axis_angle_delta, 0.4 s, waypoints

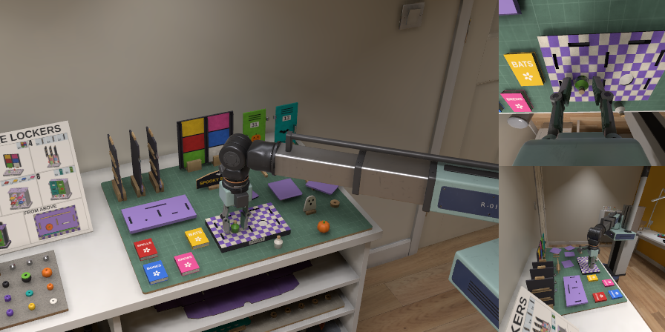R 547 588 43, 0 1 -100, 0 -100 -1, 37. Base. Camera -616 1060 1095, 75 -33 -57, -39 -92 1

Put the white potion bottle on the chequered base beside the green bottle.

position: -0.1 -0.1 3.8
